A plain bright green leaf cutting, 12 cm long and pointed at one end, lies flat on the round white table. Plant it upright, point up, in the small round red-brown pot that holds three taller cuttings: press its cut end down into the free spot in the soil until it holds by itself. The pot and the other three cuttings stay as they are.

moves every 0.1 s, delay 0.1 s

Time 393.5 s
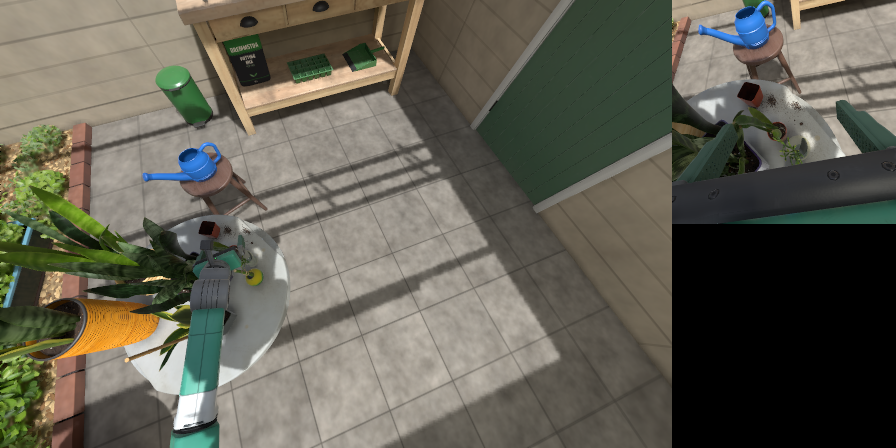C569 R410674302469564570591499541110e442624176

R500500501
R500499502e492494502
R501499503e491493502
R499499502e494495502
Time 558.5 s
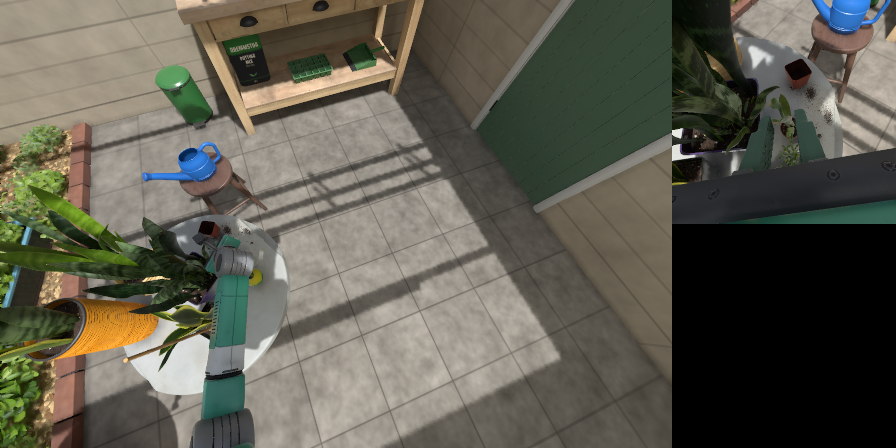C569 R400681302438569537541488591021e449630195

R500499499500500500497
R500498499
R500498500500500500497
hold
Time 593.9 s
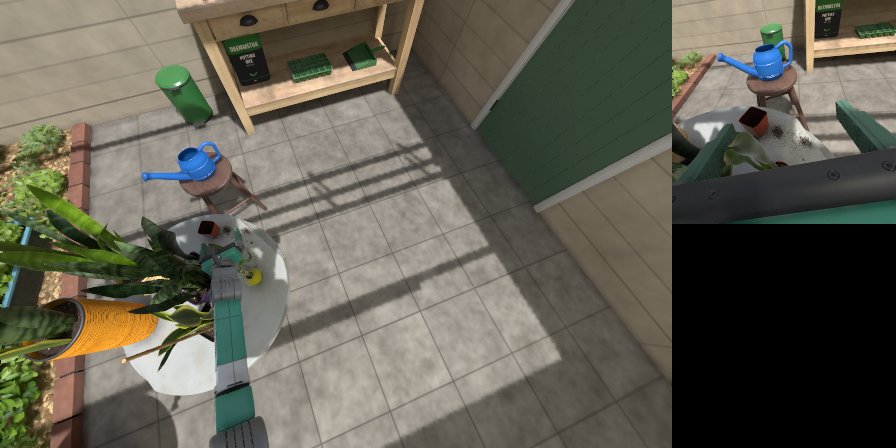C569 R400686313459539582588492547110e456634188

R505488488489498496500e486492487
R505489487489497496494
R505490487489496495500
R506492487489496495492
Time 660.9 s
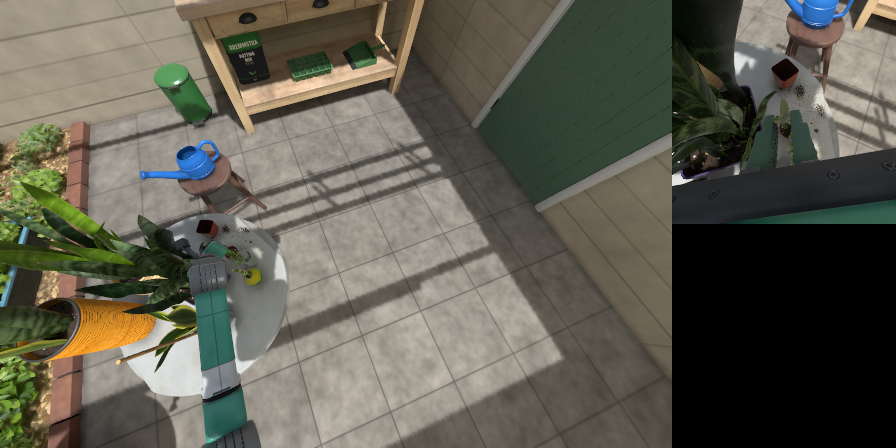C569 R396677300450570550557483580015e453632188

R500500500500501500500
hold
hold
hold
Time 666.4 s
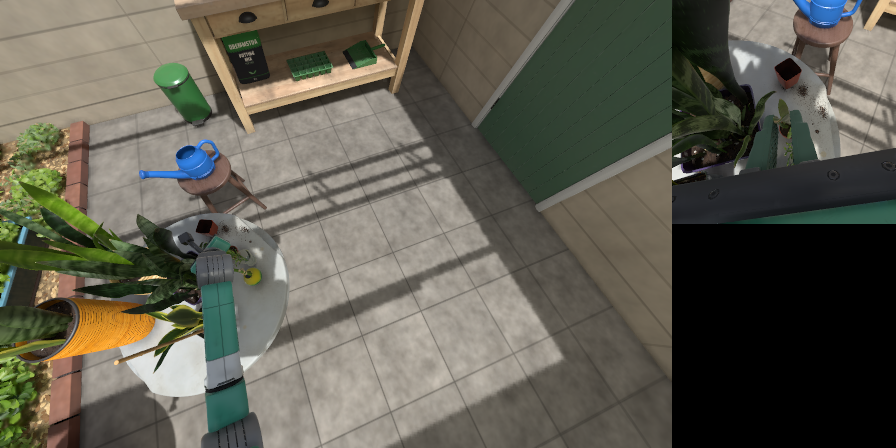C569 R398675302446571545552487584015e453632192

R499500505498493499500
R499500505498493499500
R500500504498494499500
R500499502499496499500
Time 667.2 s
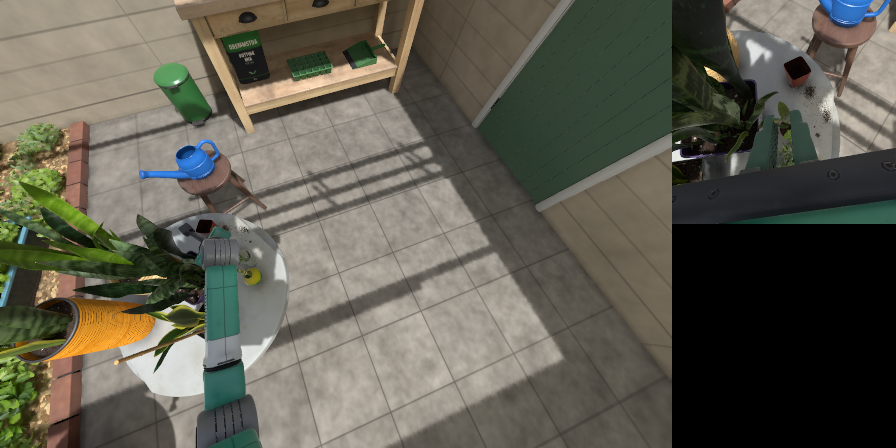C569 R397675304442574534539489591015e451630200

hold
hold
hold
R500500499501502500500e503503497
R500499498501504500500e504505493
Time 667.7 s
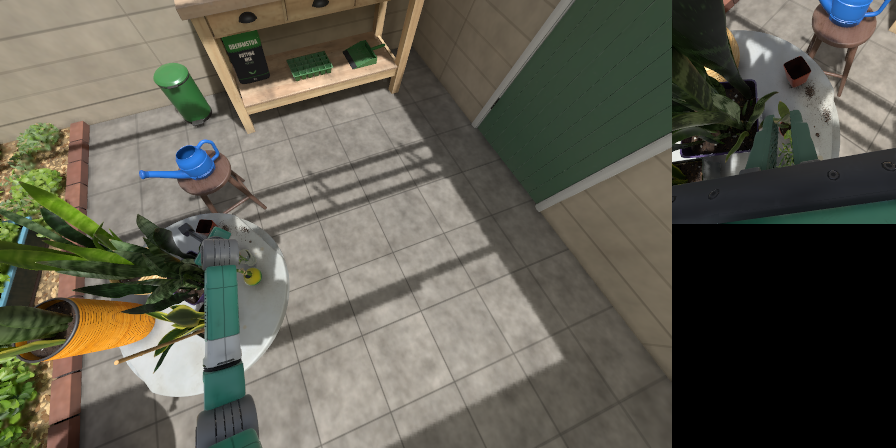C569 R397675304442574534539489591015e450630200

R500500496502506500500e505505489
R499500495503507500500
R500501493503507500500
R500501493502507501500
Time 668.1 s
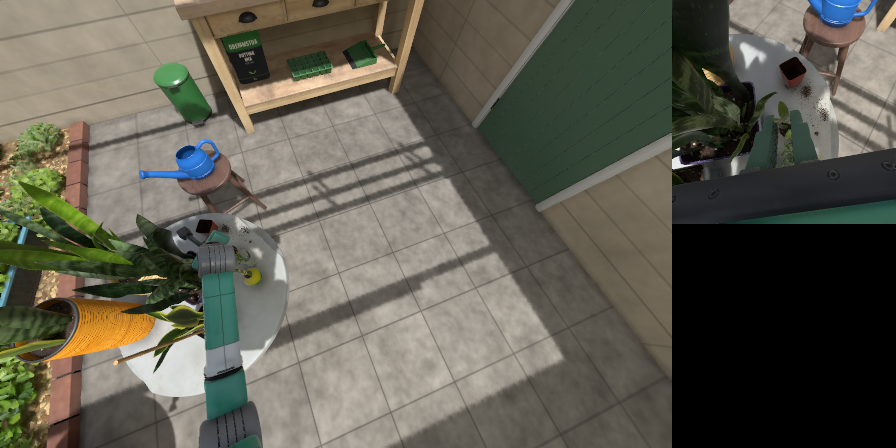C569 R397675303445573541546486588016e452632195

R500502494502507501500
R500502495503507501500
R500502496503506501500
R500501497502504501500
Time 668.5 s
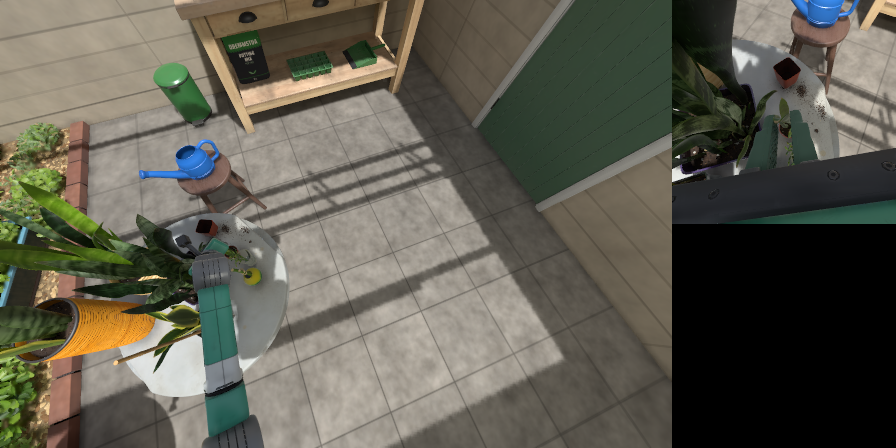C569 R397676300449571549555484582015e454633189

R500501499
hold
R500500500
hold
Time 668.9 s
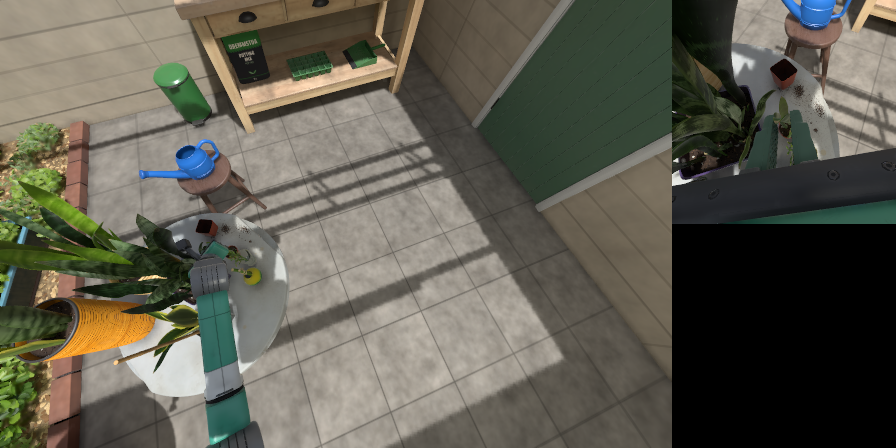C569 R397676299450569552558483580016e455633187

hold
R499500500499500500500
R498501500
R498501501499500499500
R499500501
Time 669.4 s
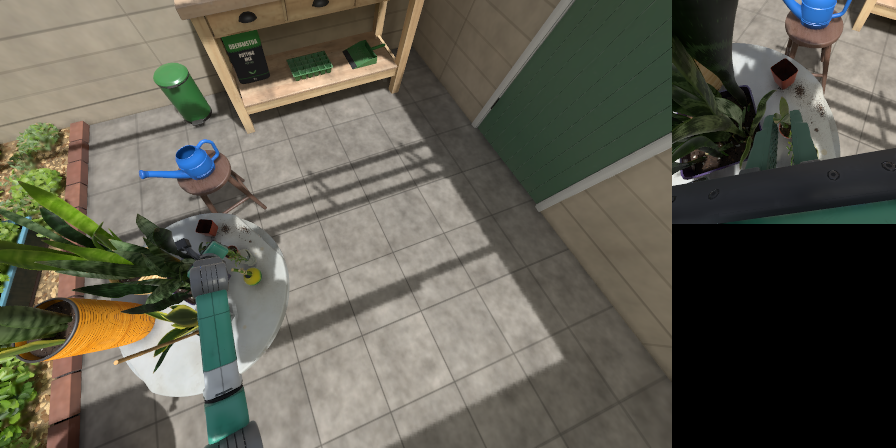C569 R397676299450570551558484580016e454633187

R498499502499500499500e499499504
R498499501499500499500
R499500501
R500500501499500500500
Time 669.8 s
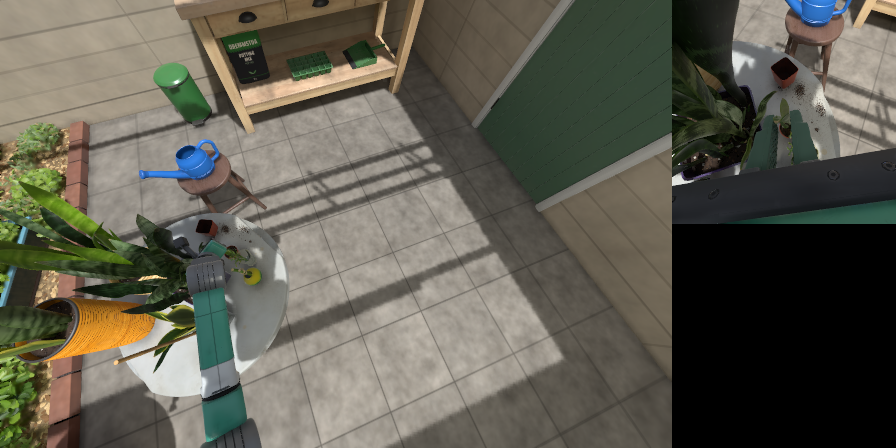C569 R396676300451571550558484580016e453633189

R502500502
R503501502499500501500
R503501502499500502500
R503501502
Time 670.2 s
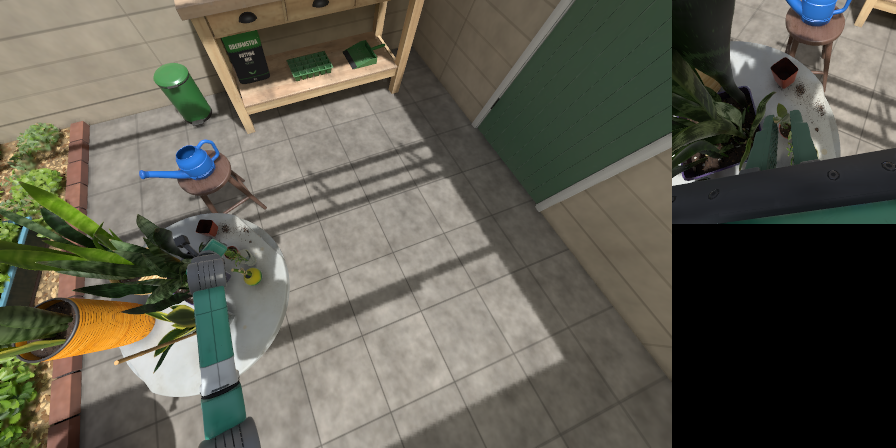C569 R396676301450571549558485580016e453632189

R503501502499500501500
R503501501499500501500
R503501501499500501500
R502501501
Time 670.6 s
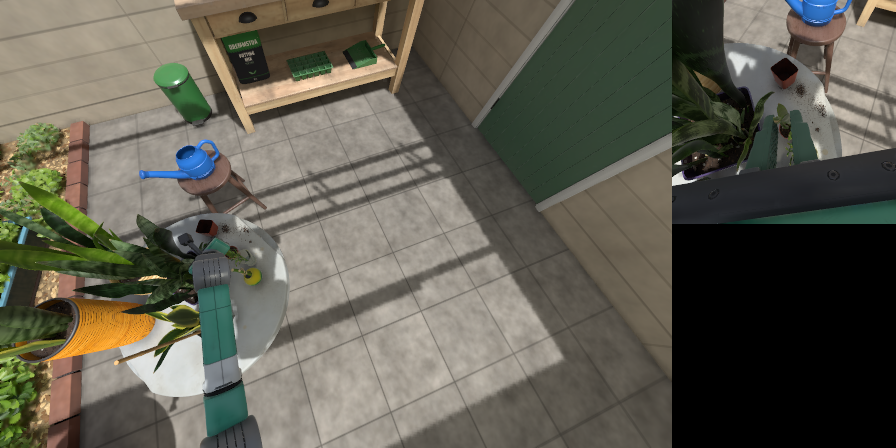C569 R397676301449571548558487580016e453632190

hold
hold
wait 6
R499500501499500499500
R498500501
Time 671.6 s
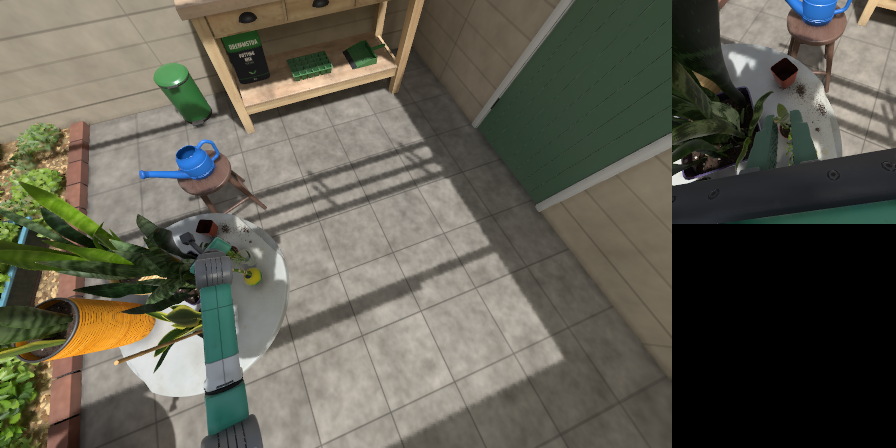C569 R398676301448571548558488580016e453633190

R498500502499500499500
R498500501
R498500501500500499500
R498500501
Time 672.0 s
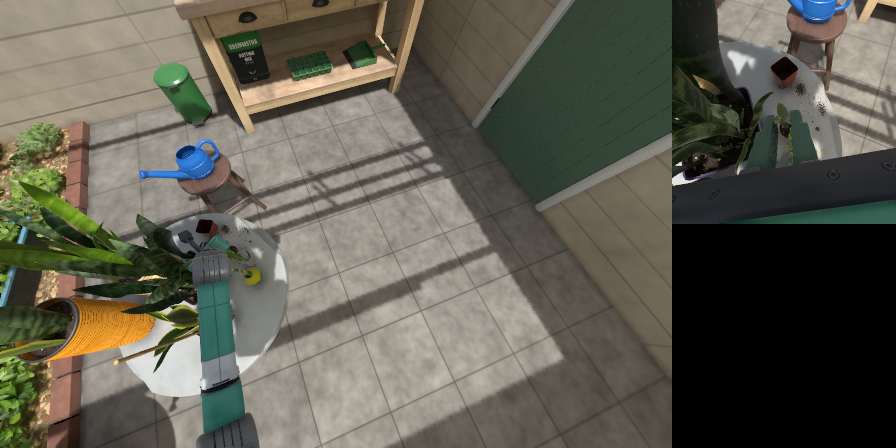C569 R397676302449572547558489580016e452631191

R499500501499500499500
hold
R499500500
hold
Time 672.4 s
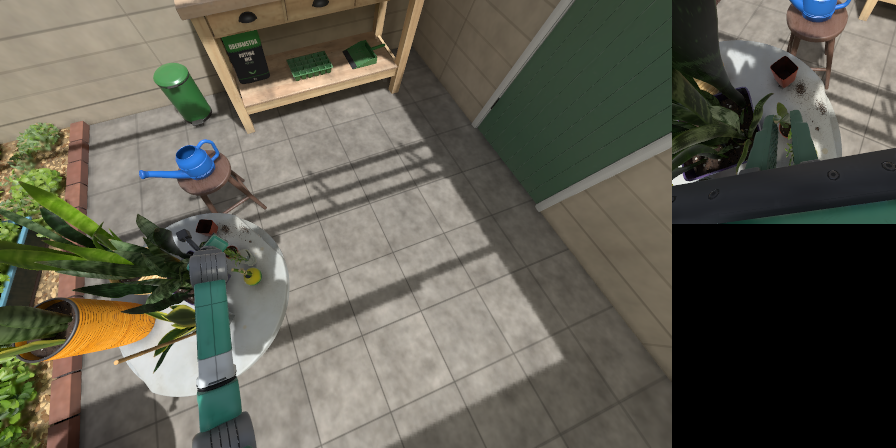C569 R397676302450573546558488581016e450631192

R500500500
hold
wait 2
R500500500500499500500
R500499500500498500500
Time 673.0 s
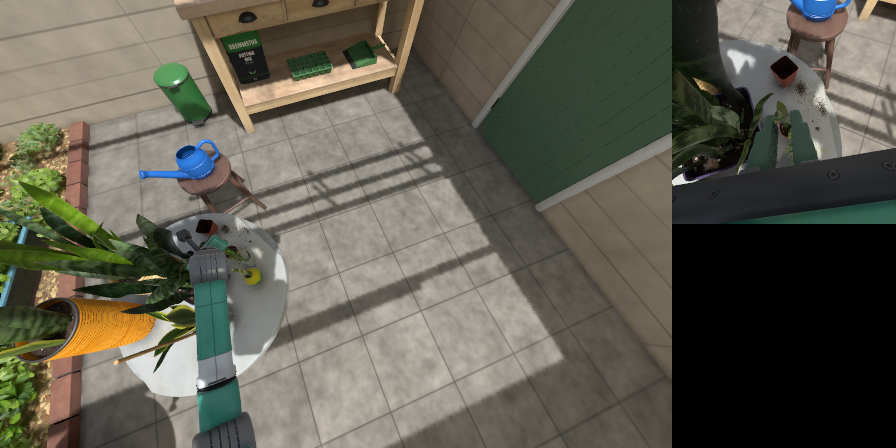C569 R397676302450573547558488581016e450631192

R500499501500497500500
R501499501500495500500
R501500502500494499500
R501500502499493499500
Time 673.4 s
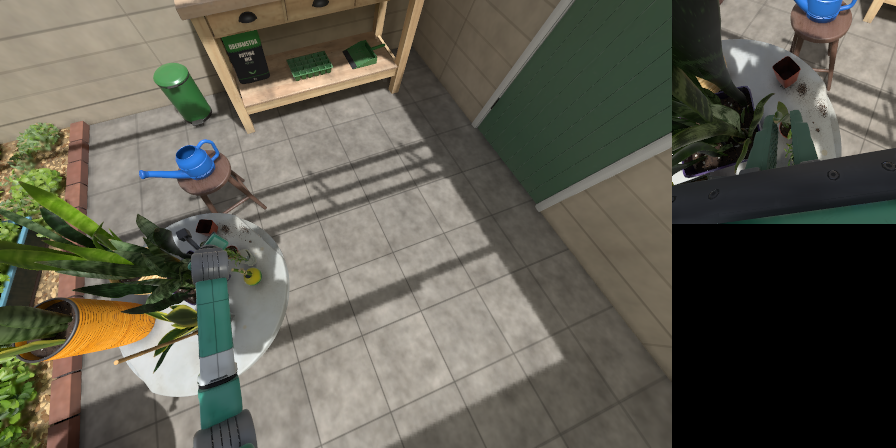C569 R397676303449573545555488582016e451631193

R500500502499493500500
R501500502499493500500
R501500502500494500500
R500500502500495500500
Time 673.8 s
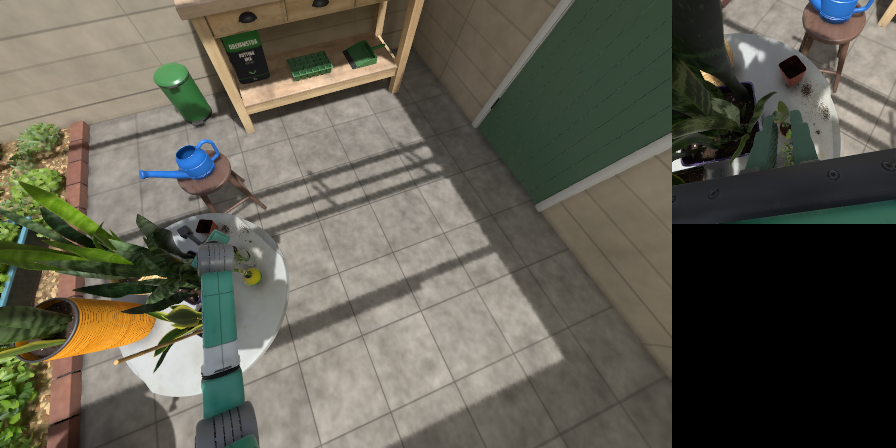C569 R397676303445574538545488588016e451630197

R500500501499496499500
R500500501500497499500
Re503502502
hold
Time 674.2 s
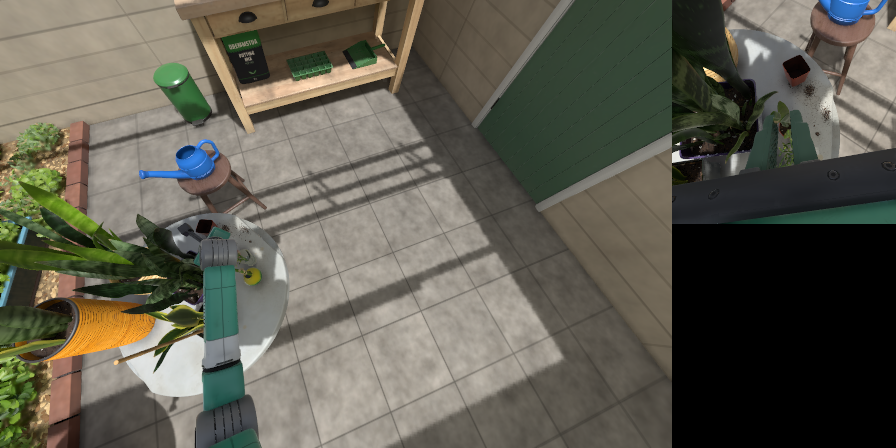C569 R397676304443575535540488591016e450630200

hold
hold
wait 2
R501500500
hold
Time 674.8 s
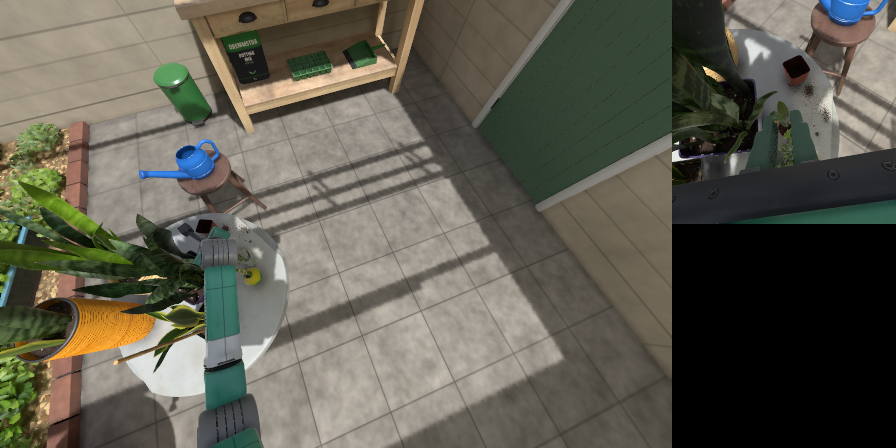C569 R397675304443575535540488591016e451630200

hold
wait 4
R500500500501500501500
hold
hold
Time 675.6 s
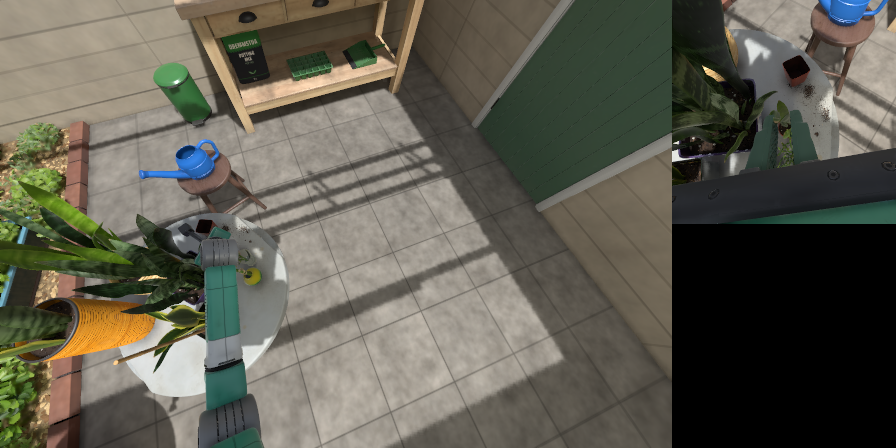C569 R397675304443574535540488591016e452631200

R500500500
hold
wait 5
R500500500499500499500
hold
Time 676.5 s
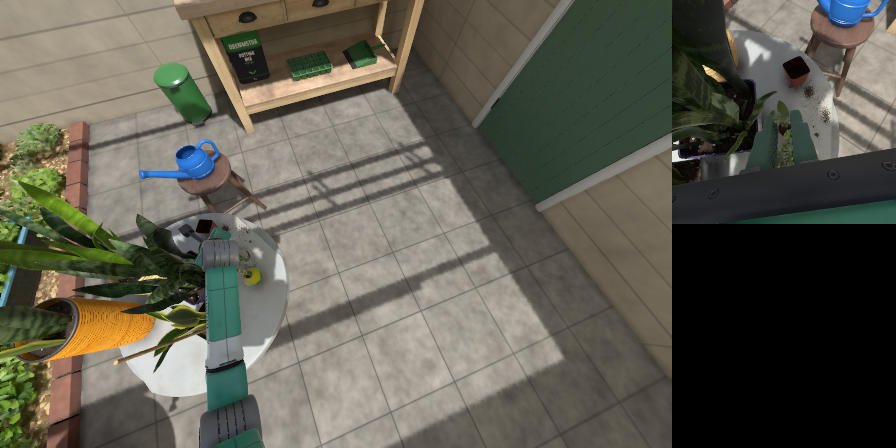C569 R397676304442574535540488591016e452631199

R500500501500500500500
R500500500
hold
hold
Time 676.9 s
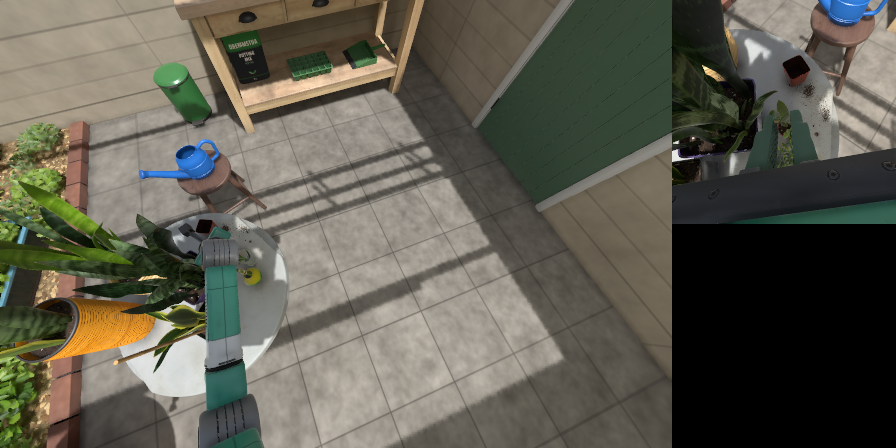C569 R397676304443574535540488591016e451630200

hold
R500501500
R500502500
hold
hold
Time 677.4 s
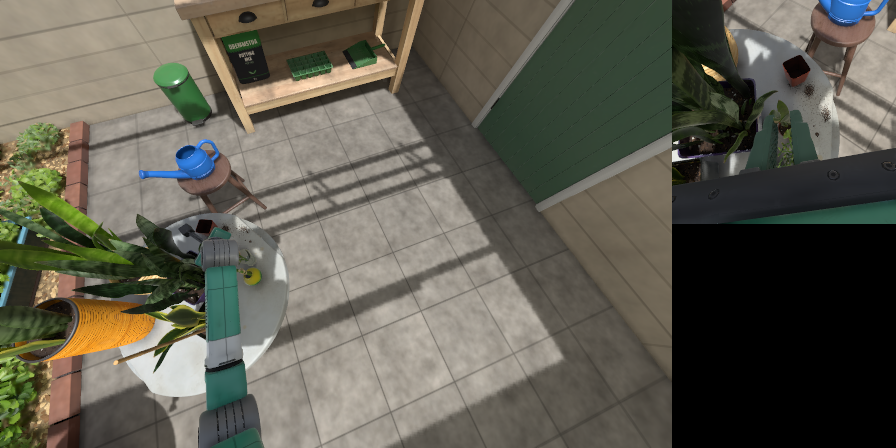C569 R397676304443574535540488591016e451631200

hold
hold
hold
hold
hold
hold
hold
R500501500
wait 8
R500500500500500500510
R500500500500500500505
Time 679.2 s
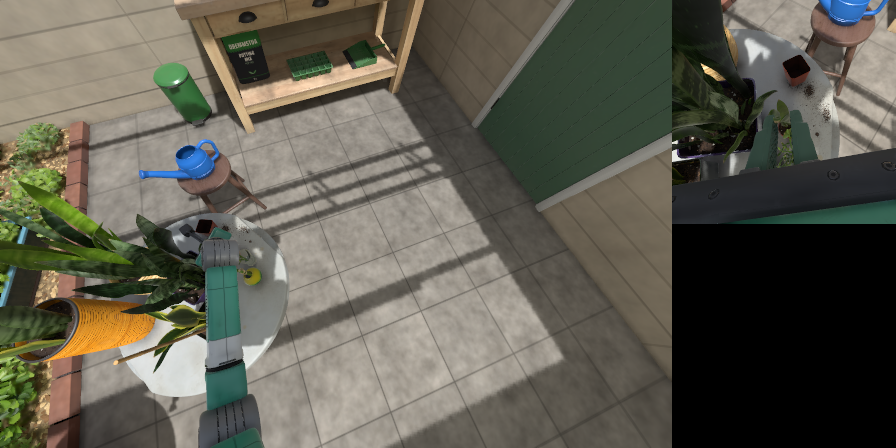C569 R397676304443574535540488591016e451631200

hold
hold
R500500500500500500505
hold
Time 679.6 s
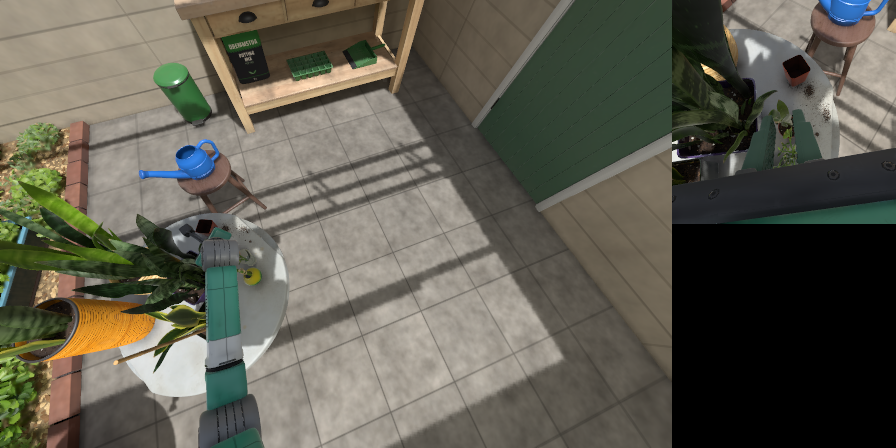C569 R397676304443574535540488591021e451631200

hold
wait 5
R501498499
R503496499
R505494497
